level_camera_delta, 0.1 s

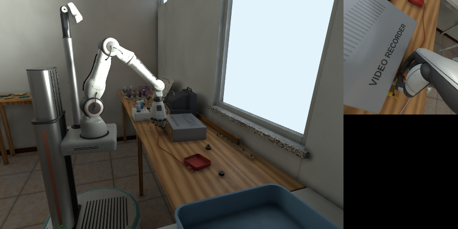R -63 521 1394, -1 90 44, 11 44 -89, 0, tips 25 53 154, 26 79 156, 9 64 89, -15 61 80, -31 60 72. Base. Camera 1358, 1 30 96, 100 -2 0

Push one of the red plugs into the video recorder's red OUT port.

R501499500500500500500t502515493i503485491m500500500r500500500l501500500 B500500500
